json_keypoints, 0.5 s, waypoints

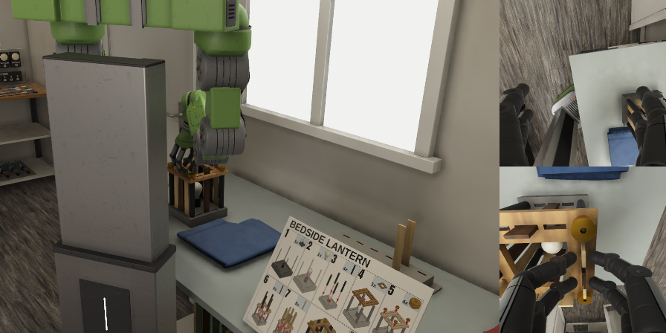R 487 89 216, 12 22 -97, -85 53 2, 14, tips 18 -14 146, 18 16 147, -18 15 146, -18 -15 146. L 470 423 341, 0 -1 -100, 75 -66 0, 126, tips 18 74 147, 18 -74 147, -18 -74 147, -18 74 147. Base. Camera -1037 -604 826, 90 26 -34, 29 -95 4
{"right": {"points": [473.1, 63.2, 332.4, 501.4, 80.5, 215.8, 472.5, 98.5, 216.4], "thumb": [18.4, -14.4, 146.3], "index": [18.4, 15.7, 147.0], "middle": [-18.4, 15.0, 146.1], "ring": [-18.4, -15.0, 146.4]}, "left": {"points": [470.1, 423.4, 460.8, 524.7, 374.4, 341.0, 414.8, 470.7, 340.6], "thumb": [18.4, 74.0, 146.6], "index": [18.4, -74.1, 146.5], "middle": [-18.4, -74.1, 146.5], "ring": [-18.4, 74.1, 146.5]}, "base": [0.0, 0.0, 0.000]}

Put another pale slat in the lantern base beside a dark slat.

{"right": {"points": [471.0, 64.0, 350.7, 504.0, 78.6, 234.4, 468.4, 101.2, 234.8], "thumb": [18.4, -19.4, 146.3], "index": [18.4, 18.8, 146.7], "middle": [-18.4, 19.2, 146.2], "ring": [-18.4, -18.5, 146.3]}, "left": {"points": [469.9, 423.0, 461.0, 524.6, 374.1, 341.2, 414.7, 470.3, 340.8]}, "base": [0.0, -0.1, -0.001]}
